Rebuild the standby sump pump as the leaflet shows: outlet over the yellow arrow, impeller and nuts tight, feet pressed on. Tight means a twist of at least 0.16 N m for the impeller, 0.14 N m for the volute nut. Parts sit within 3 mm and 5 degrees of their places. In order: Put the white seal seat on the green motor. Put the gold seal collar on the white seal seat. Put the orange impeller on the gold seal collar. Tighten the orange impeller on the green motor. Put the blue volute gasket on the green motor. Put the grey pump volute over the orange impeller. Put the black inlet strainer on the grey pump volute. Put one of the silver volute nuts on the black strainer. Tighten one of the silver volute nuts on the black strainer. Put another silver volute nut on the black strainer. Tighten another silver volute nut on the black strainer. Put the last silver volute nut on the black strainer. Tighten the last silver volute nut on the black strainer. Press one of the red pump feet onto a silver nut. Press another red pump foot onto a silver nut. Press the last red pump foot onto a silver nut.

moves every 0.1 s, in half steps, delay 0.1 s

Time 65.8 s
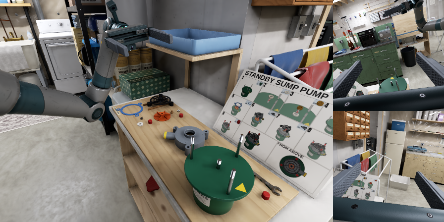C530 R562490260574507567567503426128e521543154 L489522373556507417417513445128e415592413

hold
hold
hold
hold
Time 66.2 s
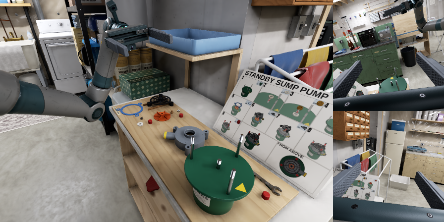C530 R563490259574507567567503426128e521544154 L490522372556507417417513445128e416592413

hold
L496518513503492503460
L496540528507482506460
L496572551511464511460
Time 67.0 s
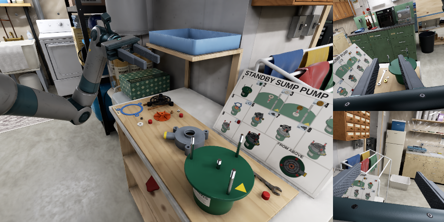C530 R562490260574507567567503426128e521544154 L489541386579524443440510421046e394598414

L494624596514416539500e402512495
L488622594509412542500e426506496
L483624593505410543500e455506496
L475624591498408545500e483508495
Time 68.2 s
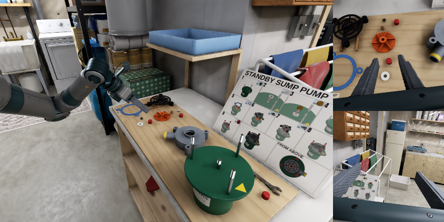C530 R562490260574507567567503426128e521544154 L472603422545579541567500426046e373593418

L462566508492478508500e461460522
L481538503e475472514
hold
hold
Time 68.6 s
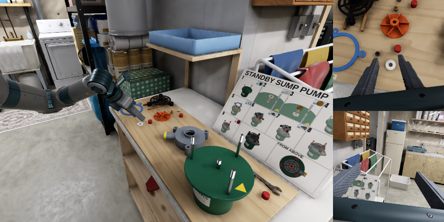C530 R562490260574507567567503426128e521544154 L467611423538582542574500432046e367587421

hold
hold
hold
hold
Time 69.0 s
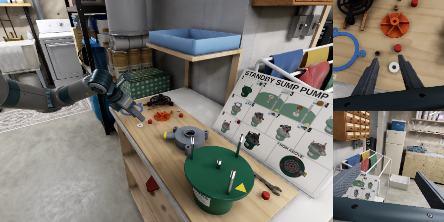C530 R562490260574507567567503426128e521544154 L467611423538582542574500432046e367587421

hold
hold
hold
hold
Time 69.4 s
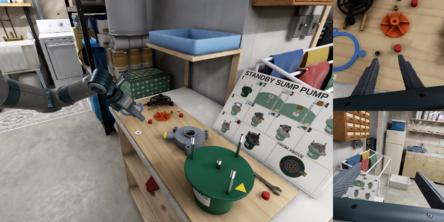C530 R562490260574507567567503426128e521544154 L467611423538582542574500432046e367587421

L499496498500502500500
L499488487500512500500
L502478478500528500500
L506472462500550500500
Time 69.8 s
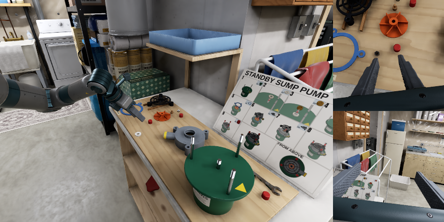C530 R562490260574507567567503426128e521544154 L468610422540583539570500428046e366586422

L506470448500568500500
L506476435498582499500
L501482430498586499500
L498498431498582499500
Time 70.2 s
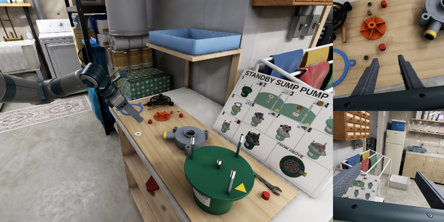C530 R562490260574507567567503426128e521544154 L469606412552583520535500406046e357576425

L496512439498572499500
L496526455498550499500
L495532474498530499500
L497524487
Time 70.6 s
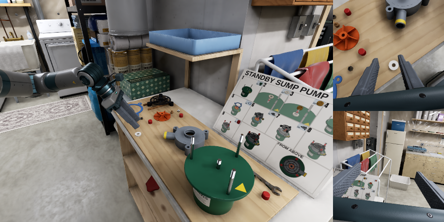C530 R562490260574507567567503426128e521544154 L468609404556583501503500400046e351570426

L497514495500504500500
hold
L498500499
hold
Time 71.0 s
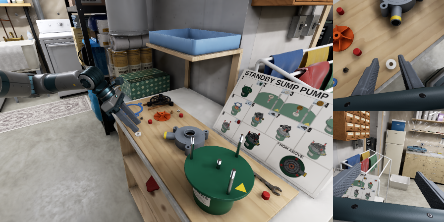C530 R562490260574507567567503426128e521544154 L468611404556583500501500400046e350571425

hold
L503514497
L507530491
L508542492
L508540494
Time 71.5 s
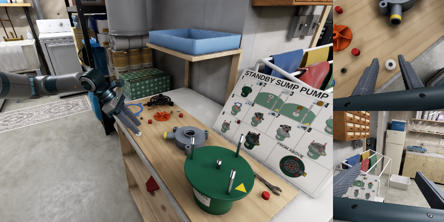C530 R562490260574507567567503426128e521544154 L469615403556583500501500400046e351574424

L505528497
L502514499
hold
L498500499500500500460
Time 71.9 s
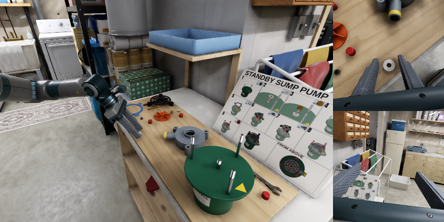C530 R562490260574507567567503426128e521544154 L470619403556583500501500400046e351576423

L498498499500500500460
L498498499500500500475
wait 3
L498476499
L501454496
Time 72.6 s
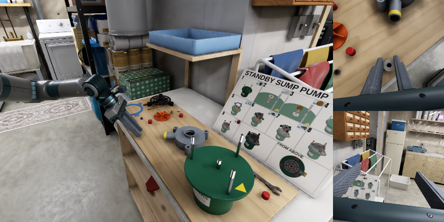C530 R562490260574507567567503426128e521544154 L470619403556583500501500400025e351576423

L512432487
L531424471
L554424449
L573426433
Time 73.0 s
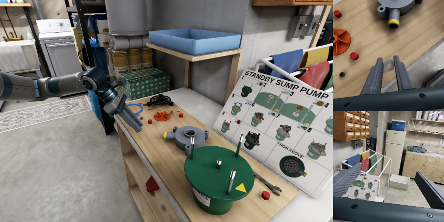C530 R562490260574507567567503426128e521544154 L473609400556583500501500400025e360577426

L587430420500502500500
L593434418
L596440415
L596442415500502500500e685504477
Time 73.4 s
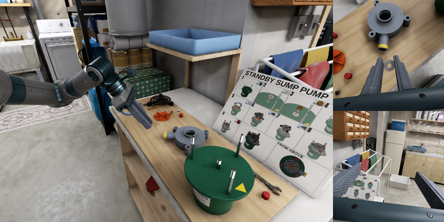C530 R562490260574507567567503425128e521543154 L487598388556583500500500400025e390584424

L596444415e673472482
L596444415e659444488
L596444415501502498500e649428487
L594444414e639416487
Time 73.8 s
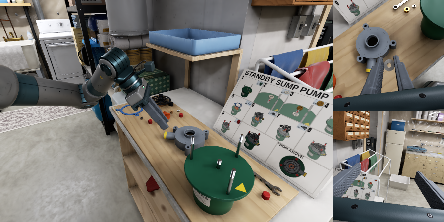C530 R562490260574507567567503425128e521543154 L503589373555583500500500400025e418578422

L593444414e634420475
L591444411e627412469
L588446406498502499500e625424452
L582448400e619422446
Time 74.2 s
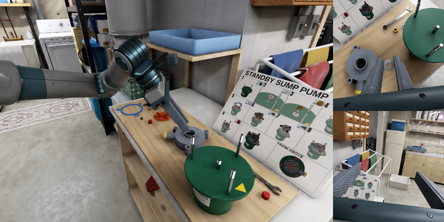C530 R562490260574507567567503425128e521543154 L519580359555583500499501400025e440564417

L572460391e610432439
L561474384501502498500e602448431
L549496385
L538516394
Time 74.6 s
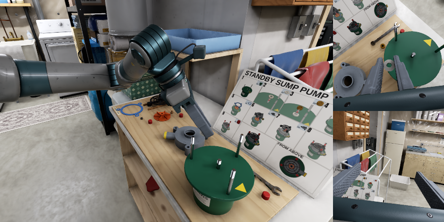C530 R562490259574507567567503425128e521543154 L532574341555583499498500400025e458554406

L523530423
L511534453
L503526480
L498514493
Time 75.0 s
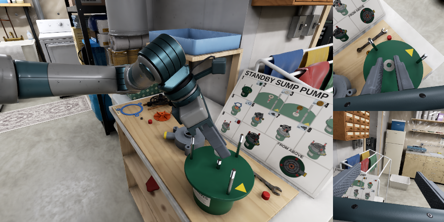C530 R563490259574507567567503426128e521543154 L536579328556583500498501400025e463557398

hold
hold
hold
hold
hold
